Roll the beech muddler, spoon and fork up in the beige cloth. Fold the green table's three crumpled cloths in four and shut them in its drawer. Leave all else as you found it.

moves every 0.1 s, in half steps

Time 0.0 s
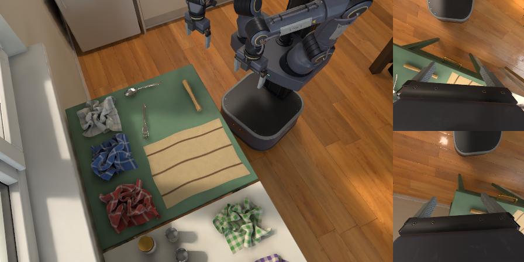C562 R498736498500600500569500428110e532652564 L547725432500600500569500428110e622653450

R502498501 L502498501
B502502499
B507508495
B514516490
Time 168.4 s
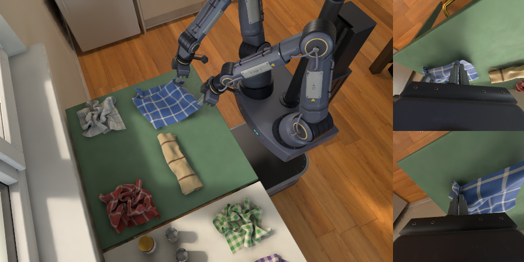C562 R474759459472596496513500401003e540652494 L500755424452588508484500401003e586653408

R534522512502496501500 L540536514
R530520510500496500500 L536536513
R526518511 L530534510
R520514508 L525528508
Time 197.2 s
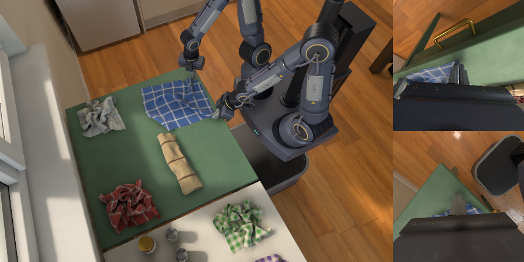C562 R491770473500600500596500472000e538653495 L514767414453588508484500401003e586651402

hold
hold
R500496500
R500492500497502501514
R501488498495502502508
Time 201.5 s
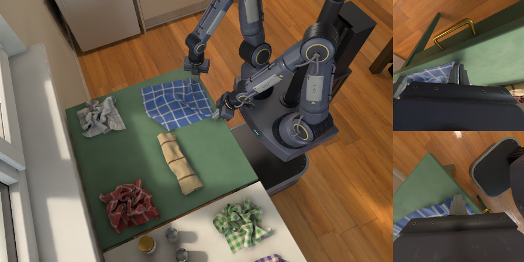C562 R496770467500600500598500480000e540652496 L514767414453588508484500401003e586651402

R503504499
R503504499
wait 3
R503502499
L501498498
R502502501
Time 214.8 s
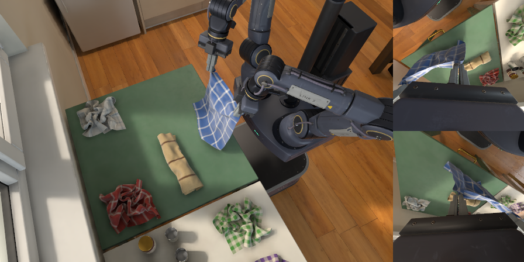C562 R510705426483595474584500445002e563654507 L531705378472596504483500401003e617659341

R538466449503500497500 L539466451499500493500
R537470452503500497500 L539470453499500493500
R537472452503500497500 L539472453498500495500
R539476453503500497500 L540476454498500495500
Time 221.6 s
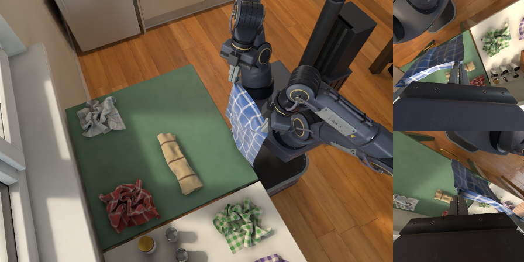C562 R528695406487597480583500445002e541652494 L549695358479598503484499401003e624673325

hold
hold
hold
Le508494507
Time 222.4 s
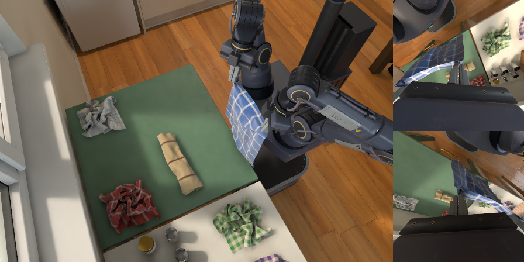C562 R528695406487597480583500445002e541652494 L549695358479598503484499401003e628669332

Le522480535
Le519482534
Le515484532
Le513486531
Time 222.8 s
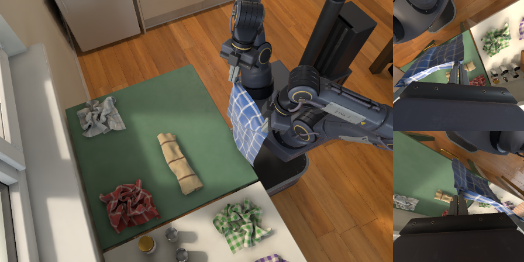C562 R528695406487597480583500445002e541652494 L549695358479598503484499401003e632665339

Le511486531
Le510488528
R499500502 L498500499
R496502500500498500500 L494502498
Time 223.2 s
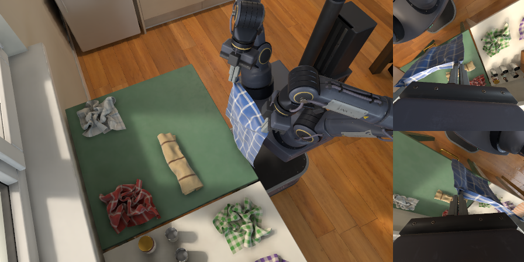C562 R528695406487597480583500445002e541652494 L549695358479598503484499401003e634663344

R486508498 L489506495501500503500
R479514498500496500500 L481512492
R472520495500496500500 L472520489501500503500
R465522490499496502500 L464524487502500505500
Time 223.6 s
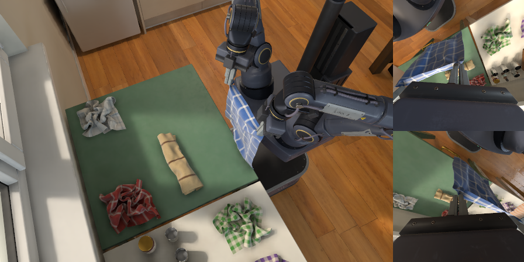C562 R524697405487597480585500447002e539652494 L546697356478598503484500401003e633661346

R460526488 L461526484
R460528486497498501500 L461528484500500504500
R460530486 L461528484
R459528485497500501500 L461528484
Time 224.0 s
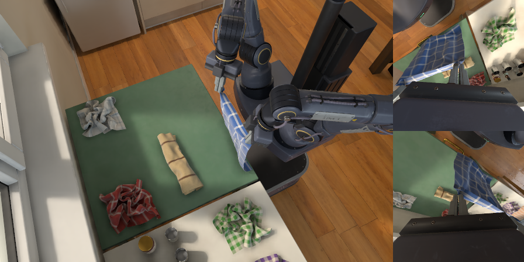C562 R515704401487597479585500448002e535653491 L536704352475597504484500401003e628658349

R459528485 L459528485500500504500
R461528484497500503500 L460530486
R461530484 L463530485500500504500
R460530486497500503500 L461530484
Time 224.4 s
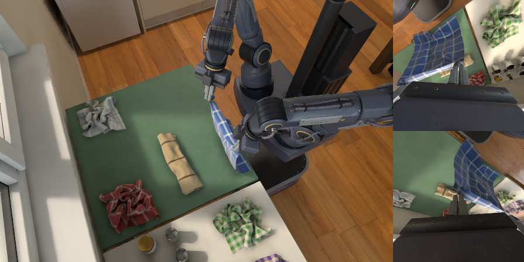C562 R506711398486596477585500448002e530654488 L527711348473596505484500401003e621654354

R460530486497500503500 L461530484500500504500
R462532487495500502500e471510491 L462530487500500504500
R463532485494500504500e471512492 L463532485500500506500
R463530485 L463530485500500506500
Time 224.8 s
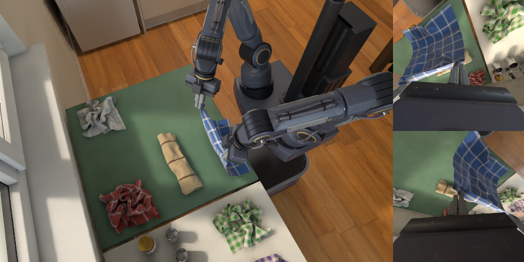C562 R498717394485596475585500448002e524656485 L520717345471596505483500401003e612651359

R465530486497500503500 L465532486502500505500
R464532487494500504500 L465532486502500505500
R464534487 L465534486500500506500
R465534486497500503500 L465534486
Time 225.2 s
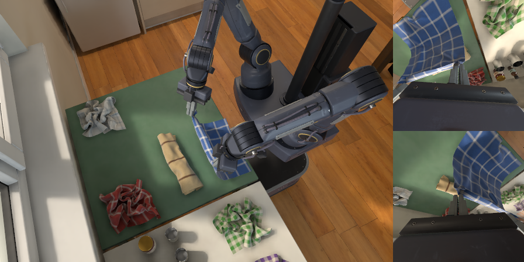C562 R489725390483594471585500448002e519658482 L511725341467594506483500401003e602650362

R465536486497500503500 L467536486500500504500
R467538486497500503500 L466536488
R470536488497500503500 L470536490500500504500
R470536490 L470536488
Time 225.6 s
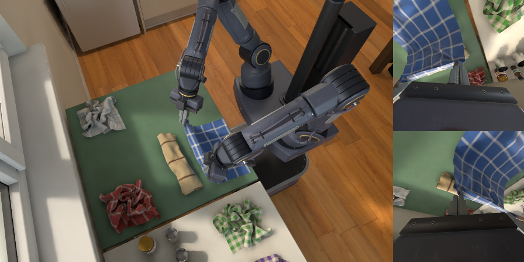C562 R482733387481593469585500448002e513661479 L503733338465593506483500401003e591650363

R473532491497500501500 L474532489
R478526491 L480526492501500503500
R485518494 L487518495
R493510497499500502500 L493510497
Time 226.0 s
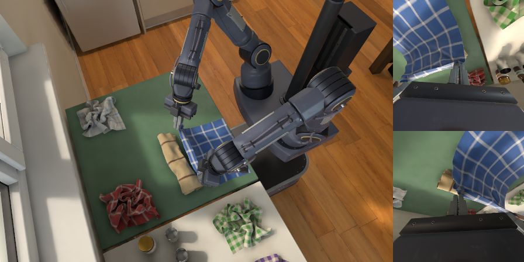C562 R477739385481593468585500448002e509664476 L499739336464593507483501401003e584652363

R498504499 L496504498
hold
hold
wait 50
R505500504 L506500502
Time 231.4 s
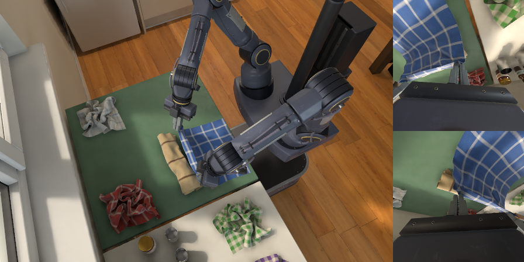C562 R476740385480593468585500448002e509664476 L498740335463593507483501401003e583652363

R509502506 L509502504
R516504509 L517504507499498502500
R524508510500498500500 L522506509
R533512514 L531510513
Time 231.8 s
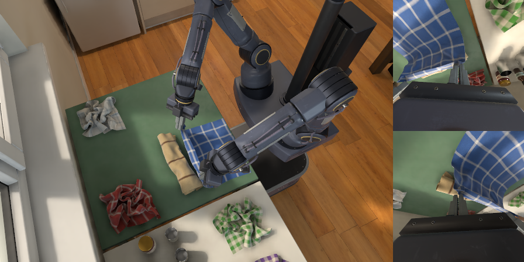C562 R479741386480593468586500448002e510663477 L501741337463593506484500401003e586651362

R541516517 L536514517498500499500
R543518517 L540516518
R544520520 L541518517
R546522521501498498500 L543522517
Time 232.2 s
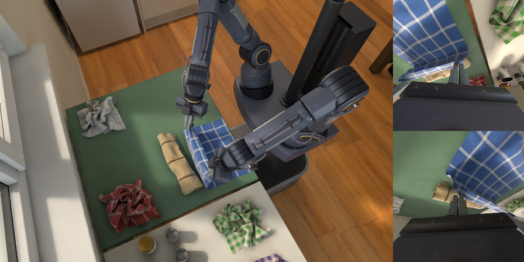C562 R488745390480593468586500449002e514661480 L509745340463593506484500401003e593650362

R546522519 L544524518499500497500
R546524519503500497500 L544524518500500496500
R548524520e506496502 L544524518500500496500e520498504
R546524519503500497500 L544524518500500496500
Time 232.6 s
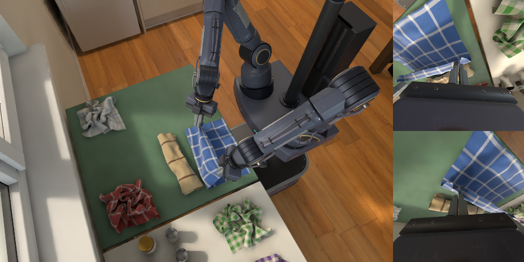C562 R497751394482593469586500449002e517659481 L518751344465594505484500401003e598650362

R544524518 L542522519
R544522518503498499500 L541522517500500496500
R546524519504498500500 L541524517
R544524518505498498500 L541524517499500497500
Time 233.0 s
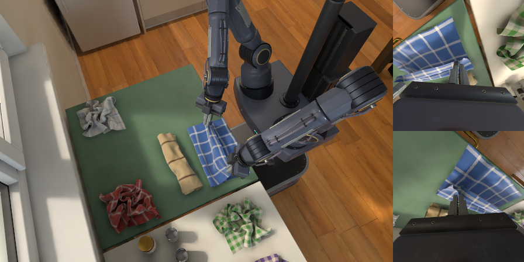C562 R507756398483594471586500450002e519658481 L526756348467594505484500401003e603650361

R543522517 L541522517499500497500
R539522516 L536520517499502497500
R536522517501500498500 L533522514499500497500
R533520514 L531520513
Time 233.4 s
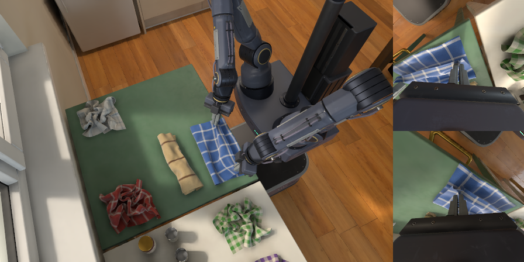C562 R515761402484595473587500450002e521657479 L534761351469595505484500401003e606650360

R531518513 L531518513
R530518512 L528518511
R523516512 L522518509
R514516508 L515516506
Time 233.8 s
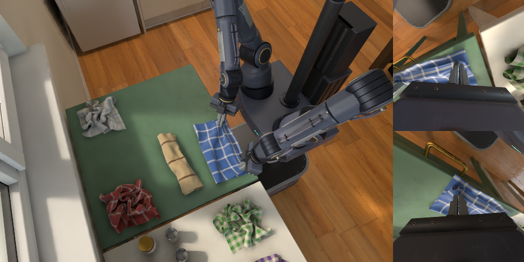C562 R520765404485595473587500450002e522656477 L539765353469595504484499401003e608650360

R507514503 L508514501
R504514502 L504512500
R502510501 L502508501
R500506500 L499504502
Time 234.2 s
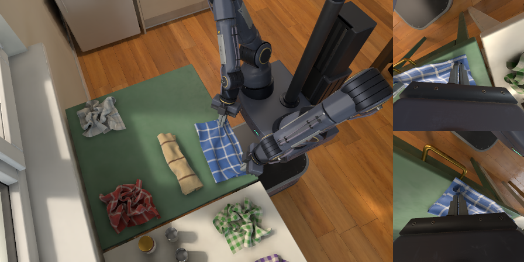C562 R521768404485595473587500450002e520657475 L540768354469595504484500401003e605650360

L499502502
hold
hold
R501500503 L502500501
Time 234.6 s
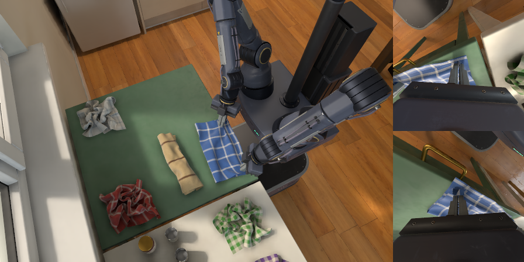C562 R521768404485595473587500450002e520657475 L540768354469595504484500401003e604650360

hold
hold
hold
hold
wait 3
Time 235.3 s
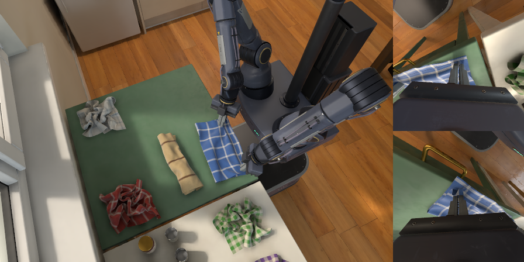C562 R521768404485595473587500450000e520657475 L540769354469595504484500401003e604650360

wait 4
R502500501
L502500501
L502498501
hold
hold
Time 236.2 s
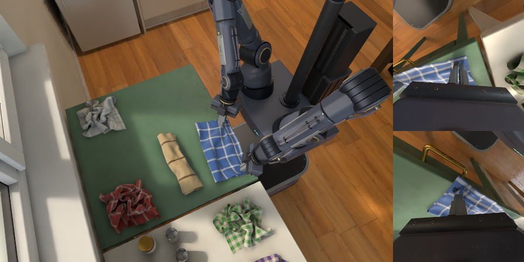C562 R521769404485595473587500450000e520657474 L540768354469595504484500401003e604650360

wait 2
R502494501500500500532 L502496501500500500529
R502490501 L502492501
R501486503 L501486503
R501480503 L501478503
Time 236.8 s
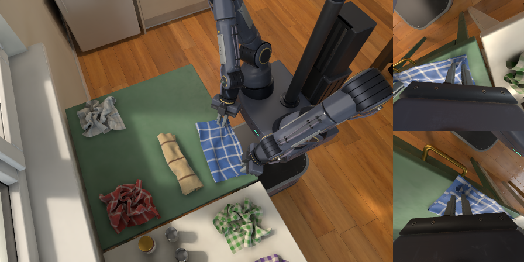C562 R521767404485595473587500450013e521657476 L540767353469595504484500401013e607650360

R502472501 L501472503
R502466501 L502468501
R497464501 L500464500
R491464505 L496462498
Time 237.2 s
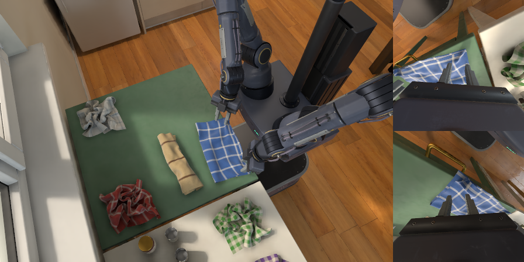C562 R521760405485595473587500450032e524655481 L540761354469595505484500401032e616652357

R483464510500502500500 L493462497
R472464515 L489464495
R462464519499504502500 L483466495
R452464523497506501500 L477466493
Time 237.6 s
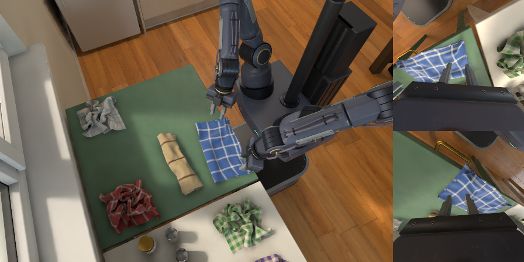C562 R515753407484595473586500449032e529654488 L537753352469595504484500401032e620654355

R440464530497506501500 L472464489
R433464533499506502500 L469464487
R427466535499508502500 L465466486500502500500
R424466538499508502500 L463466485
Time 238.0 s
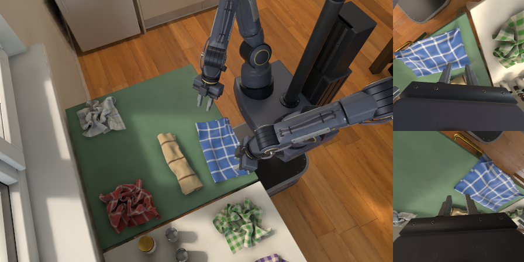C562 R501745413482594472583500445032e535654495 L531745349469595505484500401032e617652356

R430470534499508502500 L467470486
R443478529499506502500 L474478489
R461486521499504502500 L483486493
R475490514 L489490495
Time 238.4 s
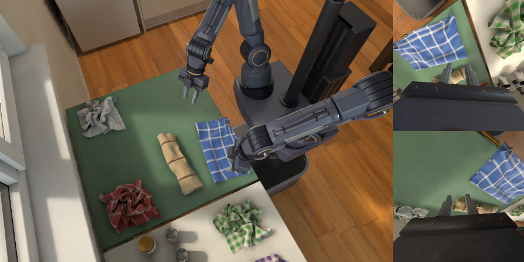C562 R488740419480594472581500441032e537654497 L525741347470595505483500401032e612651359

R491494507
hold
R502498501
hold
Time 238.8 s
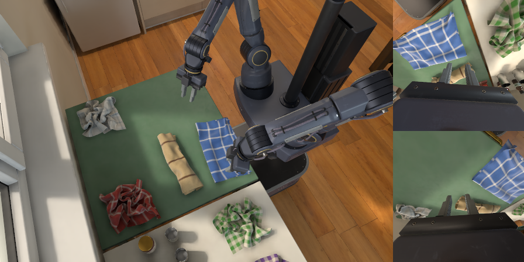C562 R486740420480594473581500441032e537654497 L524740346469595505483500401032e611651359

hold
hold
L503498499
R503498499
hold
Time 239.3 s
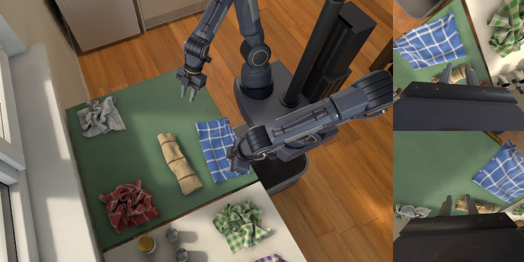C562 R486740420480594473581500441032e536654497 L524740346469595505483500401032e611651359

hold
hold
R498500504497502501500 L496498505
R493500508 L489498511501500503500
R484498513497502501500 L476498521
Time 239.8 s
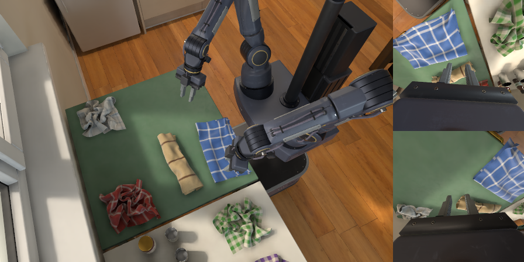C562 R485740420479594472580500440032e537654497 L522740347468595505484500401032e610650360

R474498517497504503500 L465498529502500505500
R462500525497506503500 L450496538501498507500
R455500527496508505500 L441496543501498509500e452492532
R449500529496508505500 L435496549501498509500e448494537
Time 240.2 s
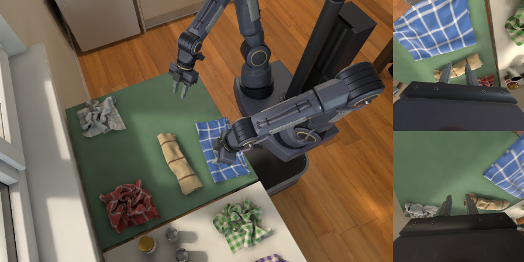C562 R476740425476592470577500437032e537654498 L510740355464593505485500401032e601649364

R447500528494508504500 L432494550503498510500e447498535
R450500527494508504500 L434496546503500510500e449500531
R450500527495508507500 L434496544503500510500
R448500526495510507500 L432498546502498512500
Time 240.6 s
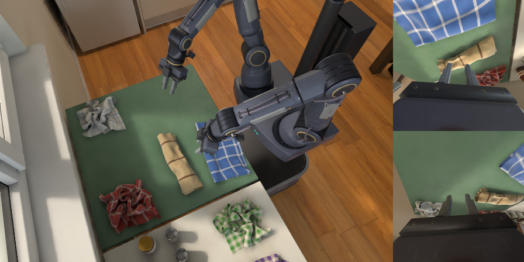C562 R465741431471590468573500432032e534655498 L495739365458591506485500401032e590649371

R449502525495510507500 L432498544502498512500
R450502523495508507500 L432498544501498509500
R450502523495508507500 L433496542501498509500
R450502521495510507500 L432496544503498510500
